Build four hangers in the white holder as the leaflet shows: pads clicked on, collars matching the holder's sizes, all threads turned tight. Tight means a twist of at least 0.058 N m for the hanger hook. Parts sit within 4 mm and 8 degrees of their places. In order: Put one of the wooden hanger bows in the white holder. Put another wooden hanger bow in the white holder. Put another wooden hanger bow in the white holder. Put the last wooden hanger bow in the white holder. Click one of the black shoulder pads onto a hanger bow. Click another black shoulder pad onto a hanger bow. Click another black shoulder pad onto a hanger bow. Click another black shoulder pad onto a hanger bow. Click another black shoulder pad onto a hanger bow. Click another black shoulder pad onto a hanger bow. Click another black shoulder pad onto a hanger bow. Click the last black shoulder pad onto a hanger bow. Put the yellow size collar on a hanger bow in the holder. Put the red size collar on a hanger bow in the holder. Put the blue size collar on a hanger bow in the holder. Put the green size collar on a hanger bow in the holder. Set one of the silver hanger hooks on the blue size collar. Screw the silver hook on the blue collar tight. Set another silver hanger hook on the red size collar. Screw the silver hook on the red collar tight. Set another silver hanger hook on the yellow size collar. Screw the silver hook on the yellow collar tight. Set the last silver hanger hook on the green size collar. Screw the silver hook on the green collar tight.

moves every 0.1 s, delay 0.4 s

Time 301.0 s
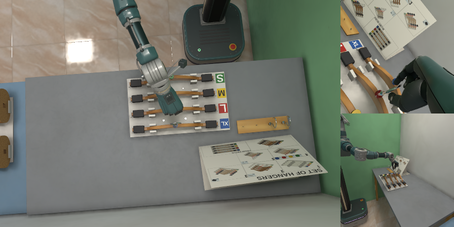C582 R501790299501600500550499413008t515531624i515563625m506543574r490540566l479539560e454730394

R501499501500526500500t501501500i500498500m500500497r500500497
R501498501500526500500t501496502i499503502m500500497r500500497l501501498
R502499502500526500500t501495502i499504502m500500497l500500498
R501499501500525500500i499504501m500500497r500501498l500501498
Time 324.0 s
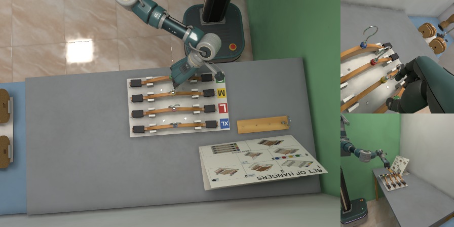C582 R509788322501600500418500443024t515520625i515574625m506543574r490540566l479539559e462736385

R481499498499481500500
R480499504499481500500i500502500
R482500511500481500500
R485499516500480500500
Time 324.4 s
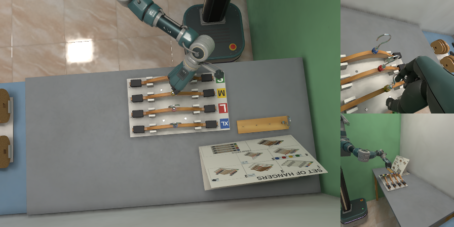C582 R507788317500600500435501424023t515520625i515572625m506543574r490540566l479539559e459734388

R491499519500480500500i499500500
R498499520500481500500
R505500517500481500500
R509500513500481500500i500498500
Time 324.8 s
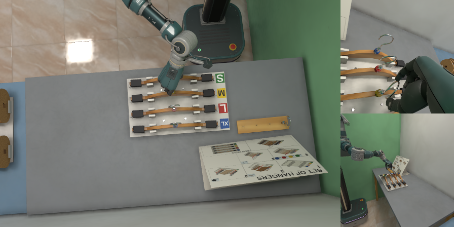C582 R499788319500600500458500409024t515520625i515575625m506543574r490540566l479539559e451729399

R512500507500481500500
R514499501500481500500
R514500494500480499500
R513503490501479499500i502496500
